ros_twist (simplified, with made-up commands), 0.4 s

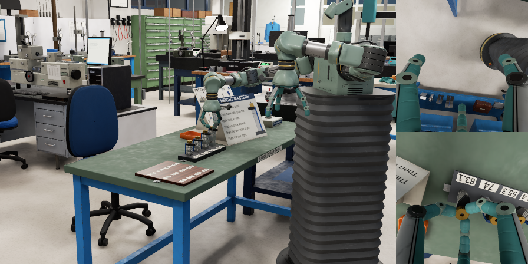R 581 -246 100, 0 0 -100, 81 59 0, 20, tips 0 -20 132, 20 3 132, -8 11 131. L 424 420 303, 0 0 -100, 0 -100 0, 142, tips 0 82 147, 71 -41 147, -71 -41 147. Base. Camera 947 1999 582, -13 -97 -22, -99 13 1

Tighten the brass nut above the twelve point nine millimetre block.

right_twist: {linear: {x: -0.002, y: -0.001, z: 0.002}, angular: {x: -0.01, y: 0.00, z: -0.44}}
right_gripper: {position: 0.005}
right_thumb: {thumb_x: 0.000, thumb_y: 0.000, thumb_z: 0.000}
right_index: {index_x: -0.002, index_y: 0.005, index_z: 0.002}
right_middle: {middle_x: -0.005, middle_y: -0.006, middle_z: 0.003}
left_twist: {linear: {x: 0.000, y: 0.000, z: 0.000}, angular: {x: 0.00, y: 0.00, z: 0.00}}
left_gripper: {position: 0.142}
left_thumb: {thumb_x: 0.000, thumb_y: 0.000, thumb_z: 0.000}
left_index: {index_x: 0.000, index_y: 0.000, index_z: 0.000}
left_middle: {middle_x: 0.000, middle_y: 0.000, middle_z: 0.000}
cmd_vel: {linear: {x: 0.000, y: 0.000}, angular: {z: 0.000}}
